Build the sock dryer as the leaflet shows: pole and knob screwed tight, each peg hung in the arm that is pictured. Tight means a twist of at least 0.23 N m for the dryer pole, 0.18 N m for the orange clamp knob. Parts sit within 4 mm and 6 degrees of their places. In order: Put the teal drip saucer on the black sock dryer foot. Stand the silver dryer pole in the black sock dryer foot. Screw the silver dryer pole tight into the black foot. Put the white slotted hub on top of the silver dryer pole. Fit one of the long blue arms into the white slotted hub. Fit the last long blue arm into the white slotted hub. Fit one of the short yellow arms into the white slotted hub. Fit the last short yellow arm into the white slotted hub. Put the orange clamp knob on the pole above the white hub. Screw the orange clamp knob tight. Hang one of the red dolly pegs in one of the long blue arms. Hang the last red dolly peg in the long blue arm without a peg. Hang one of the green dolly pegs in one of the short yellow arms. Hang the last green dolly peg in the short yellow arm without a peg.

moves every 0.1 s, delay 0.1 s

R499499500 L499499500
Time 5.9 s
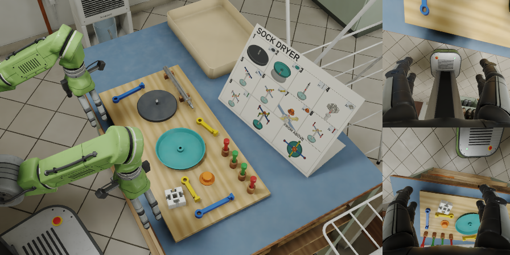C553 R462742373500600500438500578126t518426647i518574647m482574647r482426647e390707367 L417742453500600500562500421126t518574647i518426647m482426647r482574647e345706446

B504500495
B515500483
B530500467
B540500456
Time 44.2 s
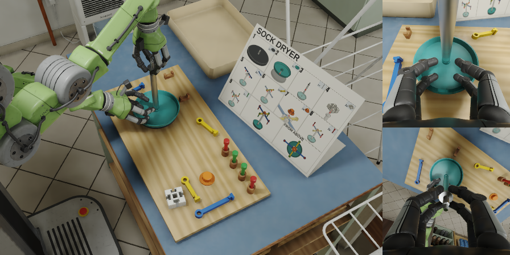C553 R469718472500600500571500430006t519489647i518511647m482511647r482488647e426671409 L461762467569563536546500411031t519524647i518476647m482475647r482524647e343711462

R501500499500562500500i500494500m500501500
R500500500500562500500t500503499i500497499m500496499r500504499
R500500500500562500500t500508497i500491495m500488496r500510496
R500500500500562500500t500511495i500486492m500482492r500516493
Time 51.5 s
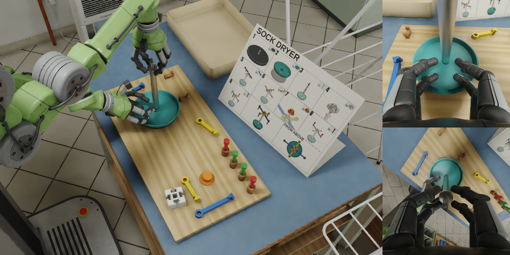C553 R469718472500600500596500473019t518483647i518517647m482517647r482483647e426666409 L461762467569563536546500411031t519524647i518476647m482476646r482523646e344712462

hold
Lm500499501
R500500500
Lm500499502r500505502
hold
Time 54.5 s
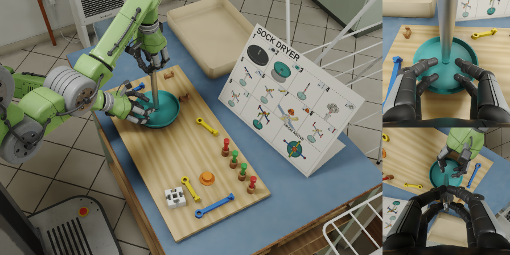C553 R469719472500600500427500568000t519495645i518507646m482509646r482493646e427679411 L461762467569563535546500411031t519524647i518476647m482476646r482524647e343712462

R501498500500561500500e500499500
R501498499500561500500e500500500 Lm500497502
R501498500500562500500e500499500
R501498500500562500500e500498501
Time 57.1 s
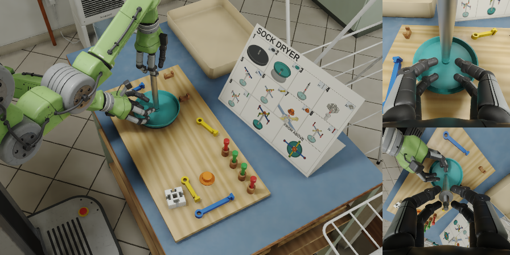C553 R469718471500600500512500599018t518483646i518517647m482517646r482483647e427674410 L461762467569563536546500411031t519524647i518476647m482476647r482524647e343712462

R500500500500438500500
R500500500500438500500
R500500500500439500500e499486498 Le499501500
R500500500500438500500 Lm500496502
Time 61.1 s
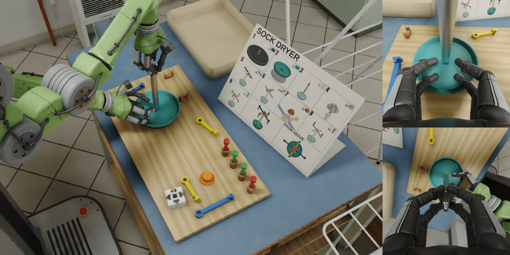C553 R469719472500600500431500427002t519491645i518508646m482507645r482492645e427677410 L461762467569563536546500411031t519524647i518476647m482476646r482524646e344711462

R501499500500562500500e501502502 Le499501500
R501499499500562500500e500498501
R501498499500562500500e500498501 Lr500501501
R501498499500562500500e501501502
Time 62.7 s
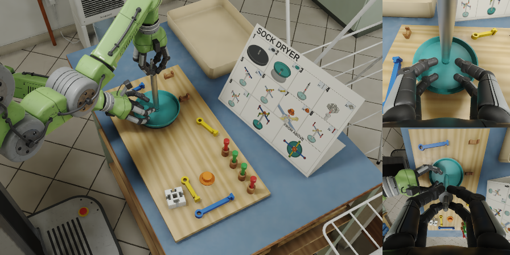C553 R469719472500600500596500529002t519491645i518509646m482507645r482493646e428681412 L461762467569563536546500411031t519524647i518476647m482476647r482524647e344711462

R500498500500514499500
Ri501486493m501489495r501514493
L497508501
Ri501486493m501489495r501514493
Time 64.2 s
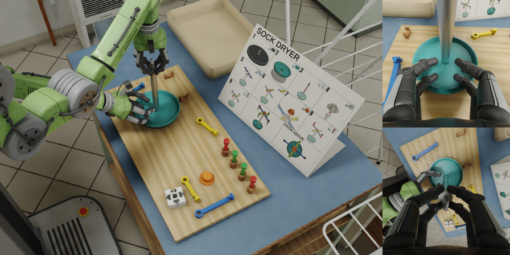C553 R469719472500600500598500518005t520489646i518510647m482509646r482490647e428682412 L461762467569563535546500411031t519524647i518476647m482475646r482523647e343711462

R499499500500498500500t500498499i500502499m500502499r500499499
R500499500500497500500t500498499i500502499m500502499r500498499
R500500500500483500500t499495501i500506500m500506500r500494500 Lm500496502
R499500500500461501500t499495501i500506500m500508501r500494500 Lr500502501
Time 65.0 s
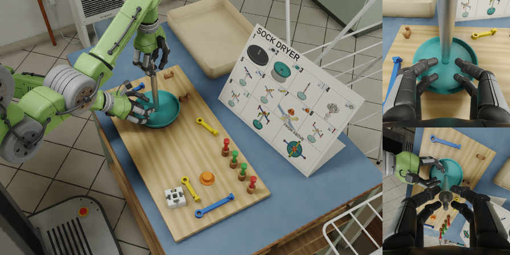C553 R469718472500600500544500590018t519483647i518517647m482517646r482482646e427677411 L461762467569563535546500411031t519524647i518476647m482476647r482524647e343712462

R500500499500438500500
R500500500500438500500 Lr500501500
R500500500500438500500e498486497 Le499501500
R500500500500438500500
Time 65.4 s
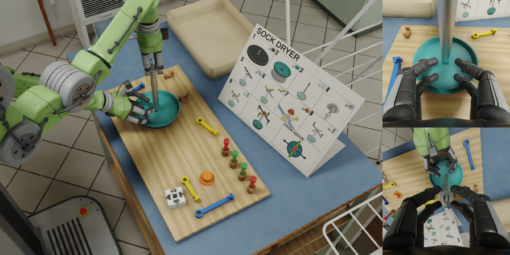C553 R469718472500600500468500595018t519483647i518517647m482518647r482483646e427674410 L461762467569563536546500411031t519524647i518476647m482476647r482524646e343712462

R500500500500438500500
R500499500500439500500
R500499500500439500500
R500500500500438500500
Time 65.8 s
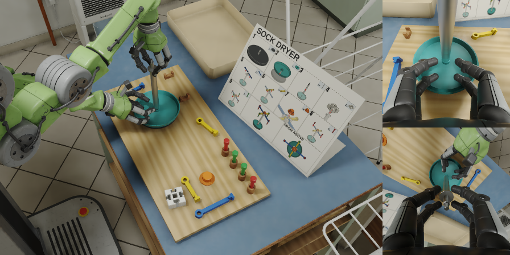C553 R469718472500600500406500535018t519483647i518517647m482518647r482483646e426669409 L461762467569563536546500411031t519524647i518476647m482476647r482524646e344712462

R500500500501438500500e499497499
R500500500501438500500
R500499499500439499500e499501500 Lr500501501
R500499500500439499500e499502500
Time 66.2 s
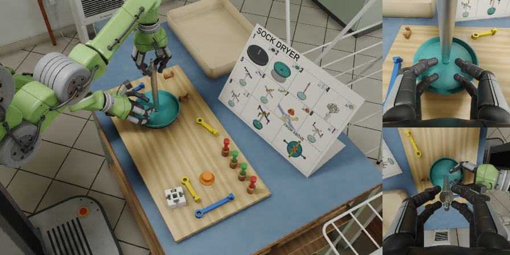C553 R469718472499600500414500449018t519483647i518517647m482518647r482483646e426666409 L461762467569563536546500411031t519524647i518476647m482476647r482524646e343713462

R499500500500438500500e500501500 Le502494499
R500500500500438500500e500501500 Le501493500
R500500499500438500500
R500500499500438500500e500500500
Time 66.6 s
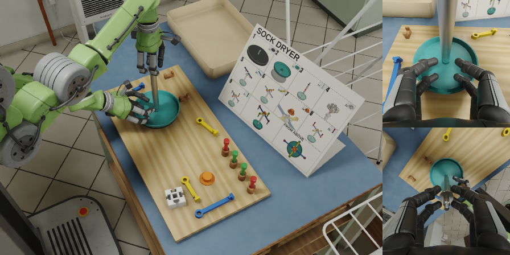C553 R469718472500600500485500401018t519483647i518517647m482517647r482483646e426667409 L461762467569563536546500411031t519524647i518476647m482476647r482524647e343712462

R500500500500438500500e500502500
R500500500500439500500
R500499500500439500500e500500500 Le499499500
R500500500500438500500
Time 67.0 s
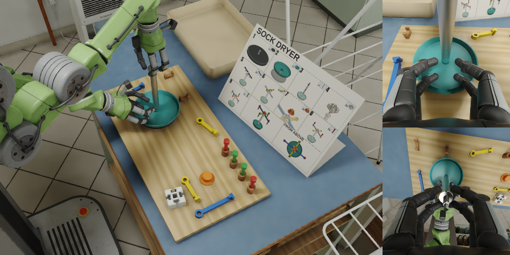C553 R469718472500600500567500426018t519483647i518517647m482517647r482483646e426666409 L461762467569563536546500411031t519524647i518476647m482476647r482524647e343712462

R500500500500451500500
R500500500500475500500e500499499
Le501499500
hold
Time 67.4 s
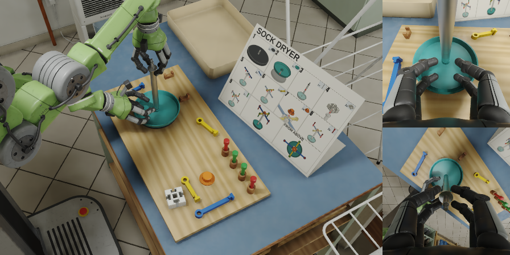C553 R469718472500600500596500473018t519483647i518517647m482517647r482483646e426665409 L461762467569563536546500411031t519524647i518476647m482476647r482524647e343712462

Lr500501500
Lm500496501
hold
R500500499
R500501499 L497508501
hold
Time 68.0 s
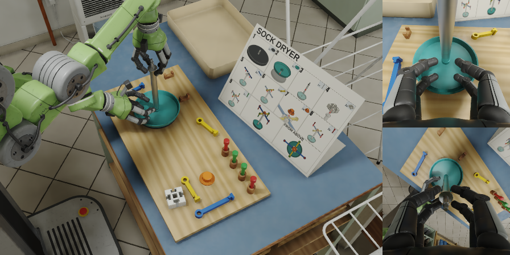C553 R469718472500600500596500473018t519483647i518517647m482517647r482483646e426665409 L461762467569563536546500411031t519524647i518476647m482476646r482524646e344711462

hold
hold
R500500500t500506500i500495500m500495500r500504500 Lm500496502r500501501
R500500500500501500500
Rt500506500i500495500m500495500r500505500
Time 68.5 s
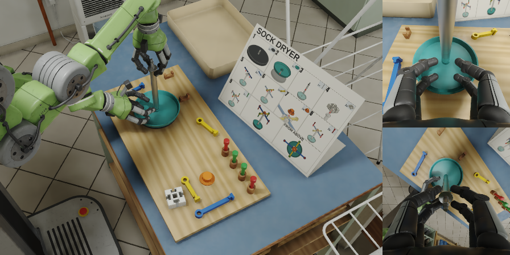C553 R469719472500600500596500472011t519487647i518514647m482514647r482485646e426666409 L461762467569563536546500411031t519524647i518476647m482476646r482524646e344711462

R500500500500501500500t500506500i500495500m500495500r500505500
R500500500500503500500t500501499i500495500m500495500r500505500
R500500499500508500500t500500499i500495500m500499500r500499500
R500500499500527500500t500504499i500497499m500496499r500503499
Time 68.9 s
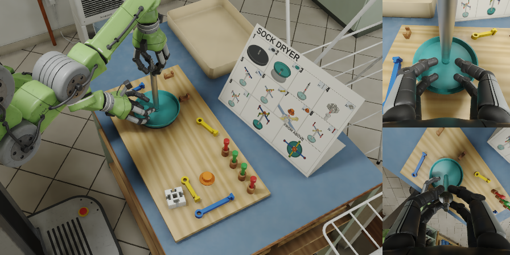C553 R469719472500600500595500469005t519489647i518510647m482512647r482488647e426666409 L461762467569563536546500411031t519524647i518476647m482476647r482524647e344711462

R500501500500548500500t500510497i500492496m500491496r500509496
R500501500500559500500t500513495i500487493m500485493r500515494
R500500500500562500500t500512494i500485492m500483491r500517492
R500499500500562500500t499511495i500485493m500483492r500516493
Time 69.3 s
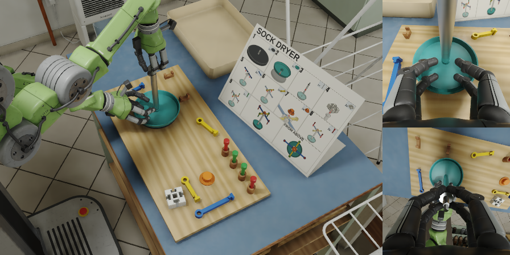C553 R469719472500600500555500416000t519494646i518507646m482509646r482490646e426669409 L461762467569563536546500411031t519524647i518476647m482476647r482524647e344711462

R500499500500562500500
R500499500500562500500m500485493
R500499500500562500500
R500499500500562500500
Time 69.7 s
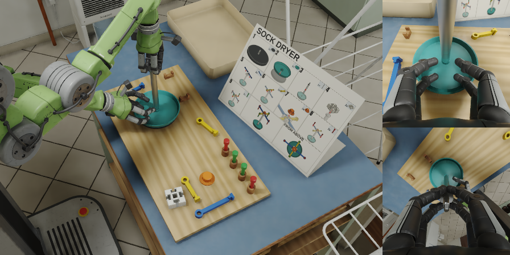C553 R469719472500600500469500405000t519494646i518507646m482509646r482491645e427674410 L461762467569563536546500411031t519524647i518476647m482476647r482524647e344711462

R500499500500562500500
R500499500500561500500
R500499500500562500500e501505502
R500499500500561500500e501499501 Lm500497502
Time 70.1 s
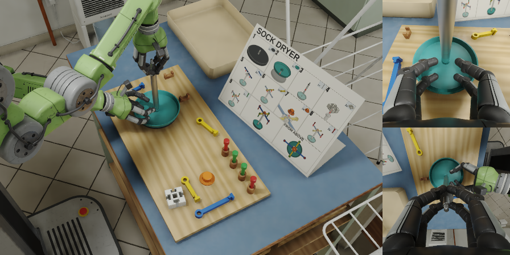C553 R469719472500600500407500464000t519494646i518507646m482509646r482492645e427679411 L461762467569563536546500411031t519524647i518476647m482476647r482524647e344711462

R500499500500562500500e501498501
R500499500500562500500e500499501
R501499500500562500500e500500501
R501499500500561500500e500499501
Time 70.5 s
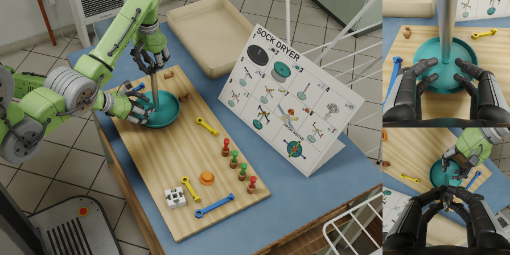C553 R469719472500600500414500550000t519494646i518507646m482509646r482492645e427679411 L461762467569563536546500411031t519524647i518476647m482476647r482524647e344711462

R501499500500562500500e500499501 Lm500496501
R501499500500562500500e500500501
R501499500501562500500e500500501 Lr500501500
R501498500501561500500e500500500
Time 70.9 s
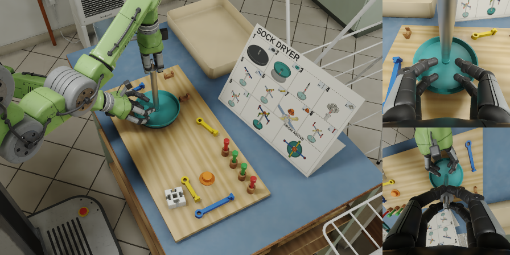C553 R469719472500600500485500599000t519494646i518507646m482509646r482492645e427679411 L461762467569563536546500411031t519524647i518476647m482476647r482524647e344711462

R501498500500562500500e500499500
R501499500500562500500e500498501
R501499499500562500500
R500498499500562500500
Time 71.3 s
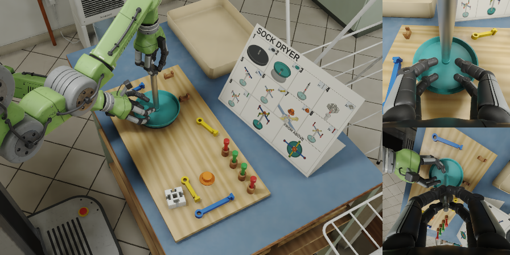C553 R469719472500600500575500566000t519494646i518507646m482508646r482491646e428680411 L461762467569563536546500411031t519524647i518476647m482476646r482524646e344711462

R501498500500558500500e502508502
R500499500500537500500
R500498499
R500498499500502499500
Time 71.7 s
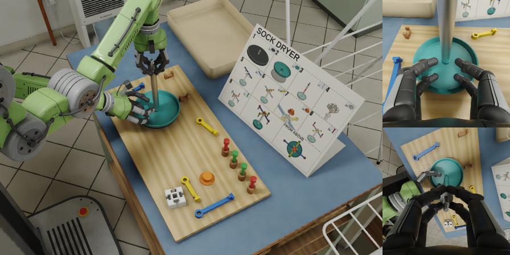C553 R469719472500600500598500517000t519494646i518507646m482508646r482491646e428682412 L461762467569563536546500411031t519524647i518476647m482476646r482524646e344712462

hold
hold
hold
R500499499500499500500t499505497i500491496m500491496r500509496 Lr500501501
Rt499496499i500502499m500501499r500499499
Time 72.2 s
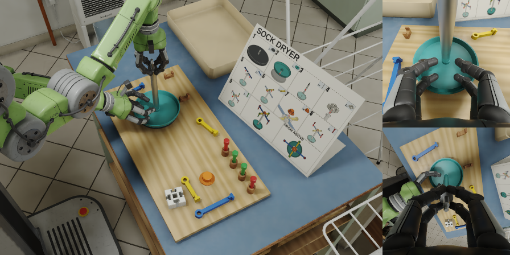C553 R469719472500600500599500517000t519494646i518507646m482508646r482491646e428682412 L461762467569563536546500411031t519524647i518476647m482476646r482524646e344712462

R500499499500498500500t499490501i500509501m500508501r500493501
R500499500500497500500t499490501i500510501m500509501r500492501
R500499499500492500500t499490501i500510501m500508501r500493501
R500500499500473500500t500495500i500505500m500504500r500494500
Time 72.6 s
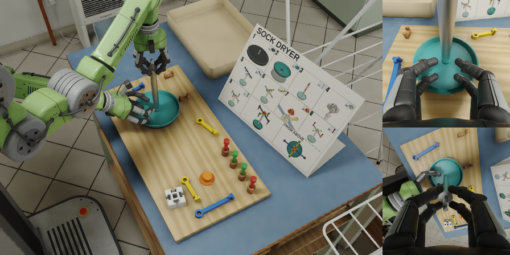C553 R469719472500600500598500520012t519486647i518513646m482514646r482486646e428682412 L461762467569563535546500411031t519524647i518476647m482476646r482524647e344712462

R500501499500453500500t500499500i500501500m500501500r500499500
R500500500500443500500t500502500m500499500e498487497 Lm500497502e499502500
R499500500500441500500
R499500500500440500500r500501500
